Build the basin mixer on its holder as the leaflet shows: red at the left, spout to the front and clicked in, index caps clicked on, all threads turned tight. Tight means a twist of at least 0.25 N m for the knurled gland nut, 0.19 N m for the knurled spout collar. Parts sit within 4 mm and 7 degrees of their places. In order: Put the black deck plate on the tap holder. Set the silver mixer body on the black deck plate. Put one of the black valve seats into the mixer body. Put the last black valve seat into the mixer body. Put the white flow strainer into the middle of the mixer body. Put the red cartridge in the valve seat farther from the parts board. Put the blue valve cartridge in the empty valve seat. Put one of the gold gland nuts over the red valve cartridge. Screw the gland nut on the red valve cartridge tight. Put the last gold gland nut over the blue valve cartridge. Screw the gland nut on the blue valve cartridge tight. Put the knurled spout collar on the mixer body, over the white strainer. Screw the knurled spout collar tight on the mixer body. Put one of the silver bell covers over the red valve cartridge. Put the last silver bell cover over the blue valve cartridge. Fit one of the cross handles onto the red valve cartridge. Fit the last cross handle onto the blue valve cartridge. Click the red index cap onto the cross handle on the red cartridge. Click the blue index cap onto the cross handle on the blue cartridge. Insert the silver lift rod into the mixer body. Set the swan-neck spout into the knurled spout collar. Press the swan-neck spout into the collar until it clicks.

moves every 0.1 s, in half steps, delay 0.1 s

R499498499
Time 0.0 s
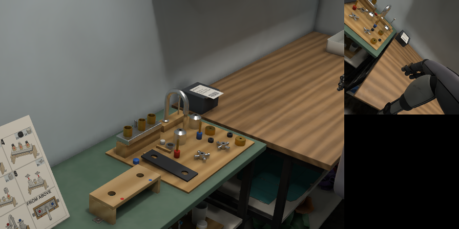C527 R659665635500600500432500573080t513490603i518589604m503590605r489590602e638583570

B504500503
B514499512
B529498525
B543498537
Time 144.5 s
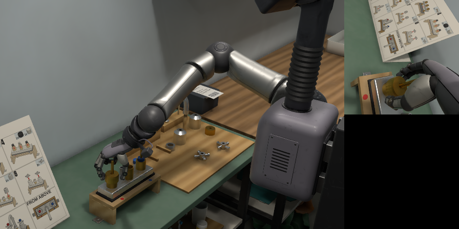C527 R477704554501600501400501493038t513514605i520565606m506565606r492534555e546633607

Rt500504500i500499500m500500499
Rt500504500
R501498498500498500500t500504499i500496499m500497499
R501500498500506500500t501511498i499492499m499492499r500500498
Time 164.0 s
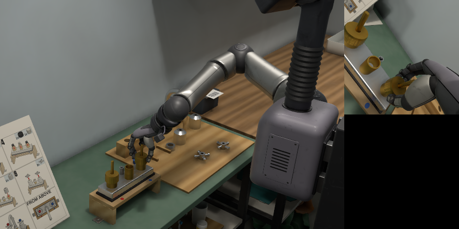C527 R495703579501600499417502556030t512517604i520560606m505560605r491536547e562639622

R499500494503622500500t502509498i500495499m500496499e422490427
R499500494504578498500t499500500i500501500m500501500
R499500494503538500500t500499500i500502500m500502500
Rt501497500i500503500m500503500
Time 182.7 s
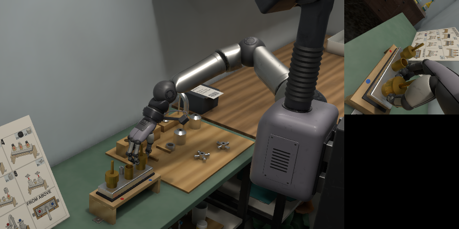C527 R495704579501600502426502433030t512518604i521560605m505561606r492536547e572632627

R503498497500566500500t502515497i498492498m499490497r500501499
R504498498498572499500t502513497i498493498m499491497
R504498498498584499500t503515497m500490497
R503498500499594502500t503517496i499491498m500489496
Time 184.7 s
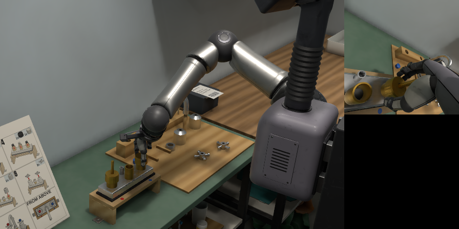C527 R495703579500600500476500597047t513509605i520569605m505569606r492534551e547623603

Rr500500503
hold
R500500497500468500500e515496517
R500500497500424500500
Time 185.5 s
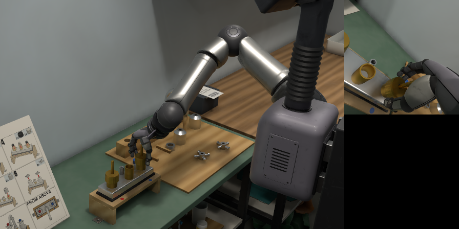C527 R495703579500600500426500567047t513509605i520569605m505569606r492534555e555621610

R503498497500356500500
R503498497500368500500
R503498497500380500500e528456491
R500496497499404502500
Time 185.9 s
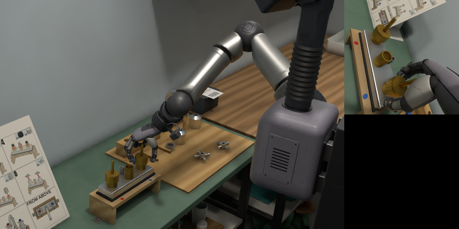C527 R496704579502600501400502497047t513509605i520569605m505569606r492534555e567620619

R496494499497426503500e492450462
R493492499499446504500
R493494499499454504500
R497498500500456503500
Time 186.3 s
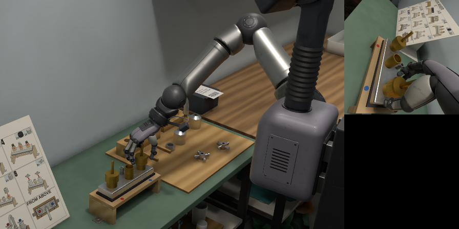C527 R495703579501600501410501457047t513509605i520569605m505569606r492534555e568613615

R502500501500454500500
R502500501500450500500
R501498498500430500500
R500498497500406500500
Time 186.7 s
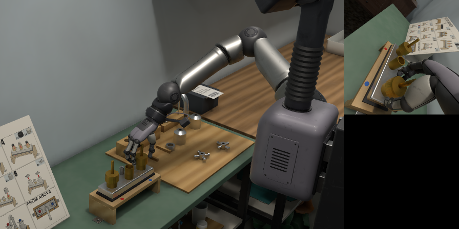C527 R495703579501600501423501436047t513509605i520569605m505569606r492534555e571625624

R501498498500380500500
R500498497497364500500
R501498496497380500500e435538469
R501498493497420500500e445498466
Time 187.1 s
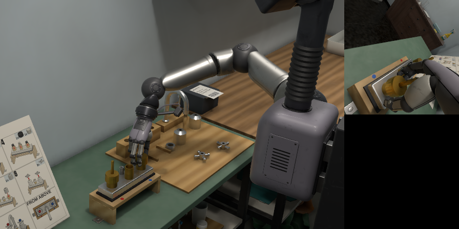C527 R495703579501600502474502404047t513509605i520569605m505569606r492534555e567639625

Re465458470
Re475438470
Re478430467
R500498500e479430462
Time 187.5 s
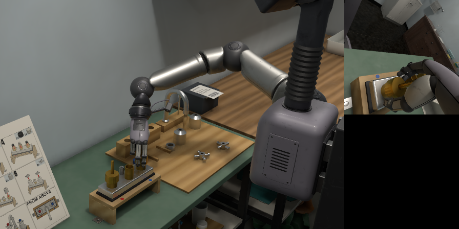C527 R495703579500600500499500400047t513509605i520569605m505569606r492534555e560636620

R500498500500500500500e480432458
Re478436454
Re476440450
Re476444444
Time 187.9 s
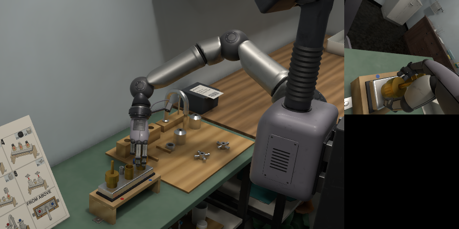C527 R495703579500600500499500400047t513509605i520569605m505569606r492534555e557626614

R500498500502496501500t500504500i500497500m501496500e472452442
R500498500502460501500t500505500i500495500m501494500e458484443
R500498500500420500500t500505500
R500500497500418500500t500505500i500495500m500494500
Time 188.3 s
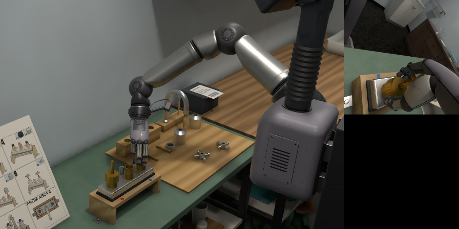C527 R495703579500600501508501400040t513512605i520566605m506565606r492534555e552618606

R500500497501442498500t500504500i500495500m500494500
Rt500504500i500495500m500494500
Rt499499500i500494500m500499499
R503498500500498500500t499503499i499498499m500497498
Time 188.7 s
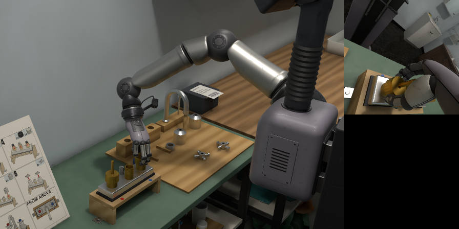C527 R495703579500600501539501408033t513515605i520561606m506561606r492534555e546622601

R500500500500506500500t500511498i499496499m500494498r500500498
R500498500500542500500t501518496i499494498m499491497
R500498500500586500500t501514498i499494499m499492498r500500497
R501498498500624500500
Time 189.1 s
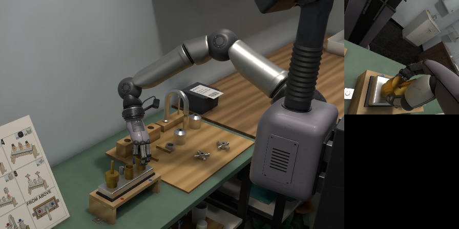C527 R495703579500600501530501405031t513517604i520560605m505561605r492534554e547622601

R501498498499644502500i499494499r500500498e570432528
R501498498499652502500t501514497i499493499m500491498r500500498
R500498500500654500500t501517496i499492498m500490497r500500498
R500498500500654500500t501519495i499492498r500500498
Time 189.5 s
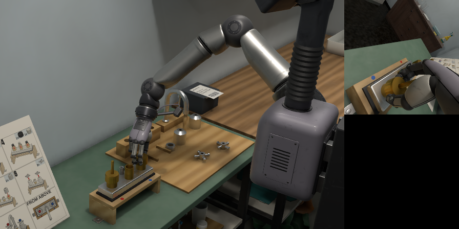C527 R495703579500600500457500410031t513516605i520560605m505560605r492534551e557612606

R500498500502654501500r500500498
R500498500502654501500r500501498
R500498500502652501500r500501498e490462443
R500496500502652501500
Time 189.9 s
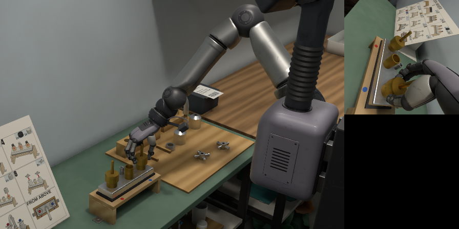C527 R495704579501600500404500471030t512517604i520559605m505560605r492535549e562604603

R502496501503652500500e457476404
R502496501503654500500t503519496m500490497r500501499
R501498498504654501500e444504404
R501498498504654501500e442524428
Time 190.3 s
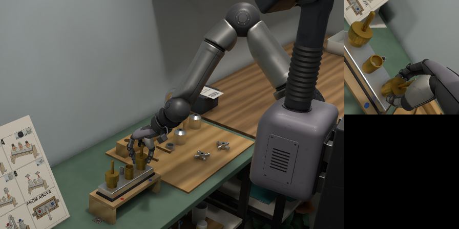C527 R495703579500600499414501550030t513516605i520559605m505560605r492536547e557600590

R503498497503648500500t501516497i499494499m500492498
R504498495500610500500t500506499i500498500m500497499
R504498495500566500500t500499500i500501500m500501500
Rt500498500i500502500m500502500
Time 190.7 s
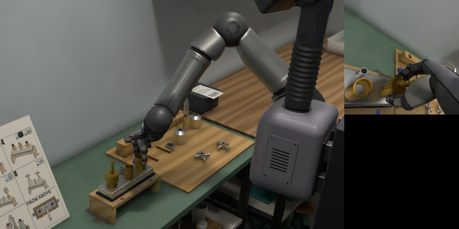C527 R495704579500600500470500595032t512516605i520560605m506561606r492536547e548604581

Rt500496500i500503500m500502500
R503498497t501496500i500503500m500503500
Rt500494500i500507500m499507499r500499504
Rt500496500i499507500r500498505
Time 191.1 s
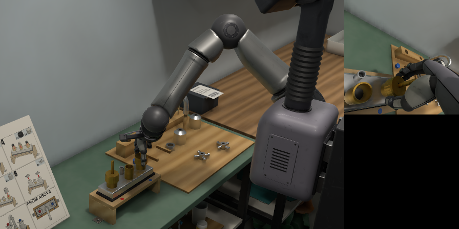C527 R495703579500600501477499597039t513512605i520564605m506564606r492536547e547605580

Rt500498500i500504500r500498506
Ri500501500m500501500r500499505
hold
Rr500500502
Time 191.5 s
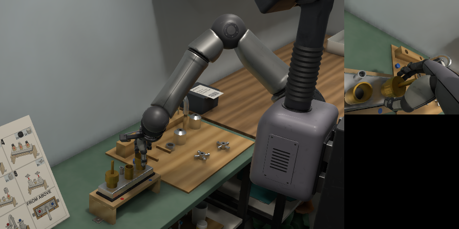C527 R495703579500600501477499597047t513509605i520569605m505570605r492534554e547605580

hold
hold
R500498500500454500500
R500498500500408500500
R500498500500370500500
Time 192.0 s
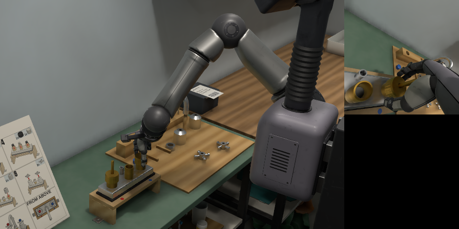C527 R495703579500600501467499595047t513509605i520569606m505569605r492534555e547605580

R503498497500354497500
R504500495500348497500
R504500495500346497500
R505500497500346500500
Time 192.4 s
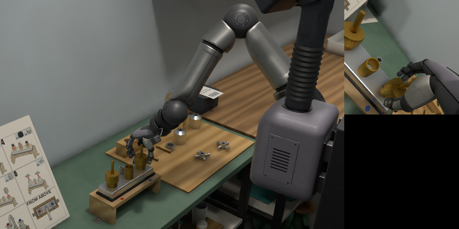C527 R495703579500600501411500545047t513509605i520569606m505569605r492534555e555600588

R506500499500346500500
R506500499500346500500
R503500503500348500500
R503500503500348500500e482546535
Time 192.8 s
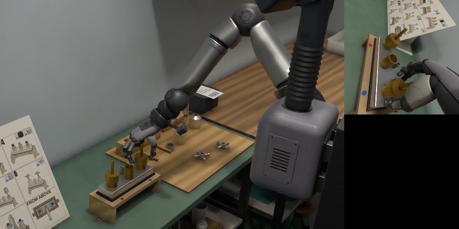C527 R495703578500600500407500464047t513509605i520569606m505569605r492534555e562603602

R502500504500348500500
R502498501501346498500
R500498500500346497500t500504500i500496500m500496500
R503498500500348497500t500505500i500495500m500495500
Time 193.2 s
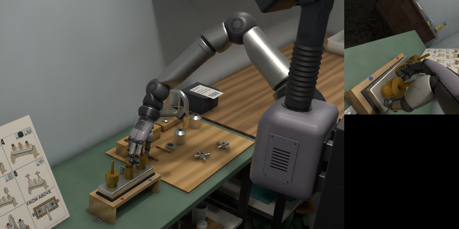C527 R495703579499600501463501407047t513509605i520569606m505569605r492534555e558610606

R503500500500356497500i500495500m500495500
R503498500500394497500t500505500i500495500m500495500
Rt500504500i500494500m500495500
Rt500504500i500494500m500495500
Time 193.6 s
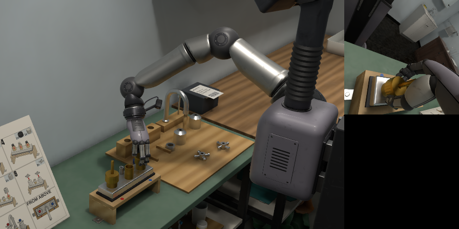C527 R495703579500600501533501406035t513515605i520563606m505563605r492534555e548621602

Rt500499500i500499500m500495500
R501498498500498500500t500508499i499496499m500497499
R501500498500506500500t501517496i499492498m500494497r500500498
R501500498500546500500t501521495i499490498m500492497
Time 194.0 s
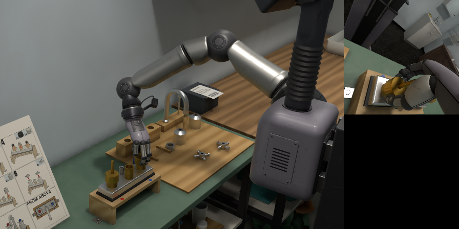C527 R495703579500600501539500408032t513516605i520560606m505561606r492534555e546622601

R501498498500590500500r500500497e546456526
R503498497502628501500t501521494i498489497m500490497
R501498496500646503500r500500498
R500498497499652502500t503522494i498488497m500488496r500500498
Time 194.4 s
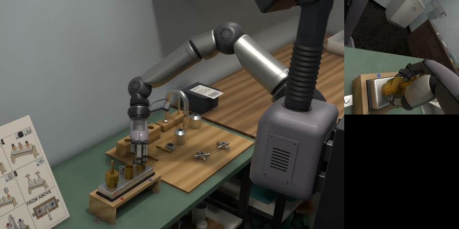C527 R495703579500600501495501400030t512517604i520560605m505561605r492534552e551617604

R500496497499654502500t503524493r500500498
R500496500500654500500r500500498
R501496498500654500500r500500498
R501498498502652501500
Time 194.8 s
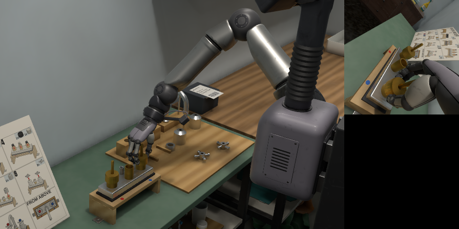C527 R495703579501600500423500436030t512517604i520559605m506560605r492534550e561607606

R501498498502652501500e488464442
R501496498502652501500t505524493r500501499
R503496500503652500500e456478405
R503496500503652500500
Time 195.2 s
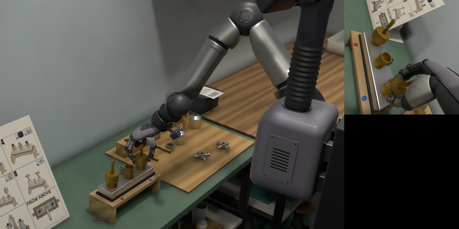C527 R495703579500600499401500513030t512517604i520559605m506560605r492534548e560601598

R501496498503654500500
R503496497503654500500m499489496r500501499
R503498497503646500500t502518496i499491498m499492498
R504498495503606500500t501506499i500497499m500497499
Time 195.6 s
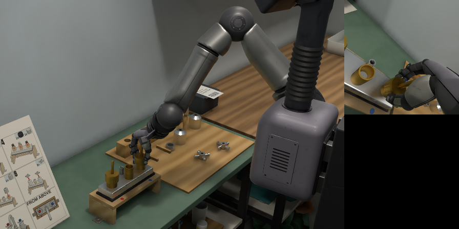C527 R495703579500600500443500582030t513517604i520559605m506560605r492535547e552600583

R504498495500562500500t500499500i500501500m501501500r500499501
Rt500498500i500502500m501502500r500499501
R503496497500508500500t500497500i499503500m500503500
R503498497t500496500i499504500m500503500
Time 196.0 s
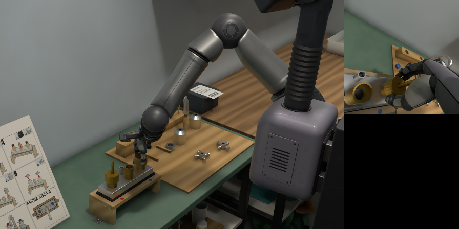C527 R495703579500600500476500597034t513515605i521562606m506563606r492535548e547604578

Rt500494500i499508500m499507500r500499503
Rm499505500r500499505
Rt500497500i500504500
Rt500499500r500500504
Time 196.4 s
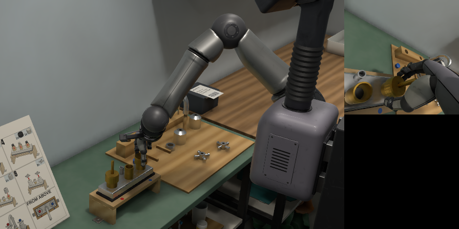C527 R495703579500600501477500597047t513510605i520569606m505569606r492534551e547604578

Rr500500503
hold
R501498498500492500500
R500498500500454500500
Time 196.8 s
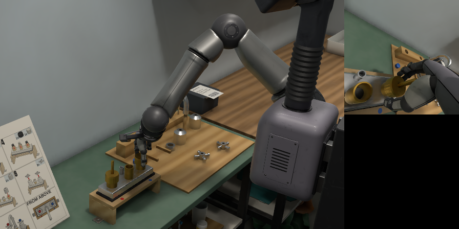C527 R495703579500600501476500597047t513509605i520570606m505569606r492534555e547604578

R500498500500410500500
R500498500500374500500
R503498497500356500500
R504500495498350499500
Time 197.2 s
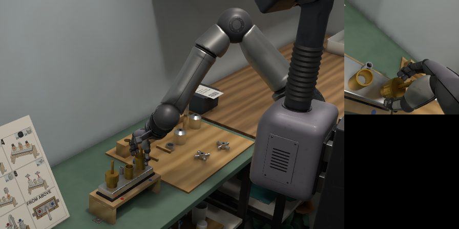C527 R495703579500600501436499577047t513509605i520570606m505569606r492534555e551601581

R504500495500348497500
R505500497500348497500
R506500499501346498500
R506500499500346500500
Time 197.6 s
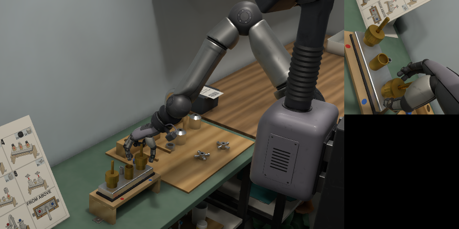C527 R495703579500600500400500506047t513509605i520570606m505569606r492534555e559600594

R504500501500346500500e510546564
R503500503500348500500
R500500503500348500500t500504500i500496500m500495500
R500500503498348499500t500505500
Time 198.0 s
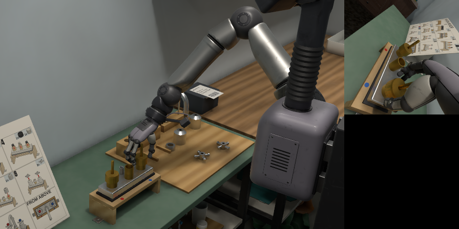C527 R495703578500600501428501430047t513509605i520570606m505569606r492534555e562606605

R502500501500356497500t500505500i500495500m500495500
R503500503500394497500t500504500i500495500m500494500
Rt500504500i500494500m500494500
Rt500504500i500494500m500494500
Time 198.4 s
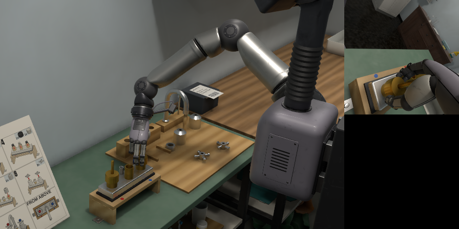C527 R495703579500600501491501400036t513514605i520563606m505562606r492534555e554616606

R503498497500492500500t500504500i500494500m500499500
Rt500505499i500497499m500497498
R501498498500506500500t501514497i499494498m500493497r500500498
R501498498500536500500t501522494i499490497m500488496e514480501
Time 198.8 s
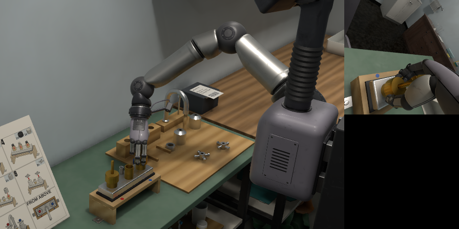C527 R495703579500600501498501400032t513515605i520561606m505561606r492534555e553617606

R501498498500570500500t502523494i499489497r500500497
R503496497500596500500t502523494i499488497m500487496
R503496497500604500500r500500498
R504496498500580500500t504523494r500500498
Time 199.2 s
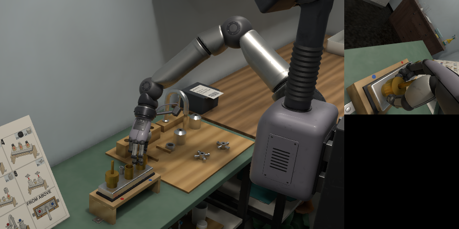C527 R495704579500600501464501407030t511517604i521560605m505560605r492534552e556613607

R503496500500548500500r500500498
hold
Rt506523494r500500498
hold
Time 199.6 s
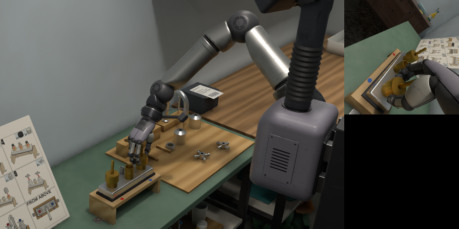C527 R495703579501600500440501420030t511517604i521559605m506560606r492534550e560609607

R501498498
Rt506523493r500501499
R501498498502506501500
R501498498502528501500
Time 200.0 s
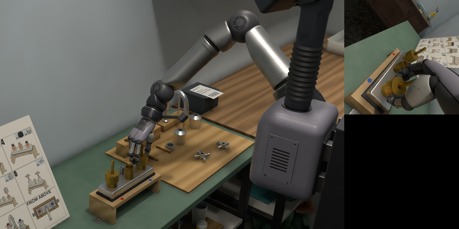C527 R495704579501600500439501420030t511517604i521560605m506560606r492534548e560609607

R501496498502556501500
R501496498500580500500t506523493i497488497r500501499
R501496498500586500500
R501498498500566500500
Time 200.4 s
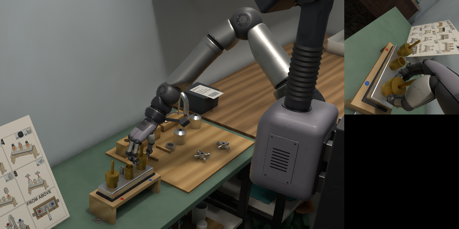C527 R495704579500600500420501441030t512517604i521560605m506560606r492535548e562606606

R501496498502540501500t507523493
hold
hold
hold
